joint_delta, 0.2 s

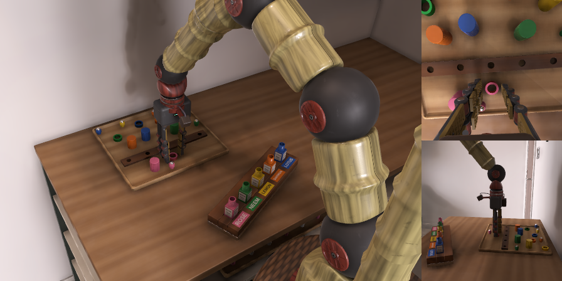R joints 17 29 26 85 1 40 2, 625 -178 33, 1 1 -100, -34 -94 -1, 38. Torso joints 182. Base. Camera -36 504 878, 47 -61 -65, -77 -63 4

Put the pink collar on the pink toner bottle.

R500502502499500496499500 B500500500
